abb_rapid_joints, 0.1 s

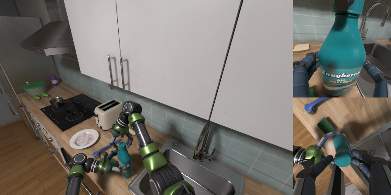R joints -19 53 65 -138 109 -69, 672 61 1155, 0 0 -100, 28 -96 0, 43, tips 0 -31 146, 12 30 146, -12 30 147. L joints 7 28 63 79 -109 5, 670 62 1048, 46 -86 -23, -88 -47 0, 91, tips 0 54 145, 12 -54 147, -12 -55 146. Torso joints 709. Camera 128 -10 1743, 88 -11 -47, -12 -99 0
T_ROB_R: MoveAbsJ [-19.4,52.9,65.0,-137.6,109.0,-69.3], vmax, fine, tool0;
T_ROB_R: g_MoveTo 43.4;
T_ROB_R: Set_thumb [0.0,-30.5,145.5];
T_ROB_R: Set_index [11.5,30.3,146.3];
T_ROB_R: Set_middle [-11.5,29.7,146.7];
T_ROB_L: MoveAbsJ [6.8,27.6,62.9,79.3,-109.3,5.3], vmax, fine, tool0;
T_ROB_L: g_MoveTo 91.4;
T_ROB_L: Set_thumb [0.0,54.0,144.7];
T_ROB_L: Set_index [11.5,-54.2,146.6];
T_ROB_L: Set_middle [-11.5,-54.8,146.4];
Set_torso [709.0];

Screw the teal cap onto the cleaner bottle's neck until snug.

T_ROB_R: MoveAbsJ [-19.4,52.9,64.9,-137.7,108.7,-69.1], vmax, fine, tool0;
T_ROB_R: g_MoveTo 42.4;
T_ROB_R: Set_thumb [0.0,-28.1,145.5];
T_ROB_R: Set_index [11.5,27.8,146.3];
T_ROB_R: Set_middle [-11.5,27.4,146.7];
T_ROB_L: MoveAbsJ [6.8,27.8,62.7,79.2,-109.3,5.4], vmax, fine, tool0;
T_ROB_L: g_MoveTo 76.9;
T_ROB_L: Set_thumb [0.0,27.7,144.1];
T_ROB_L: Set_index [11.5,-32.8,146.5];
T_ROB_L: Set_middle [-11.5,-31.9,146.3];
